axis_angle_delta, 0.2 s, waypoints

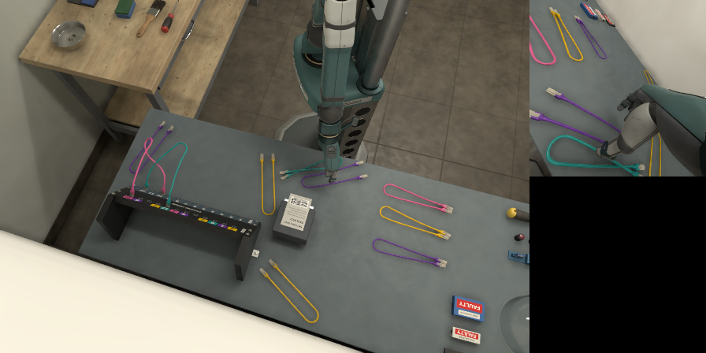R 129 389 923, -1 -8 -100, 20 98 -8, 51, tips 15 2 125, 15 92 126, 6 44 75. Base. Camera 400 842 2090, -4 -38 -93, -97 22 -5

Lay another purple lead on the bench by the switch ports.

position: -3.4 0.2 -1.8; rotation: 0.14 0.02 0.99 5.0; gripper: 5.1; thumb: 0.0 -0.1 0.0; index: 0.0 0.0 0.0; middle: 0.0 0.0 0.0
base: 0.0 0.0 0.0
